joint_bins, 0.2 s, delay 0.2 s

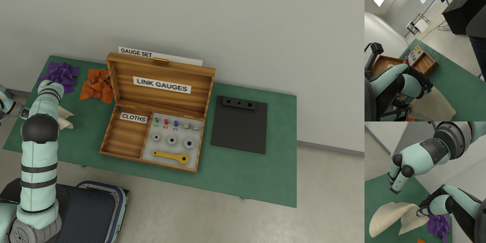R joints 128 30 -134 84 4 42 84, 491 23 203, 0 0 -100, 0 100 0, 0, tips 13 31 106, 18 43 106, 3 42 107. L joints 101 56 -91 111 129 -46 -14, 409 23 203, 0 -1 -100, 0 100 -1, 0, tips 11 -38 103, 19 -42 105, 2 -42 105. Torso joints 297. Base. Camera 200 -653 1107, 35 7 -93, 19 -98 0

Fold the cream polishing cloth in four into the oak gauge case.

128 128 128 128 128 128 128 0 128 128 128 128 128 128 128 128 128 128 128 128 128 128 128 128 0 128 128 128 128 128 128 128 128 128 128 128 128 128
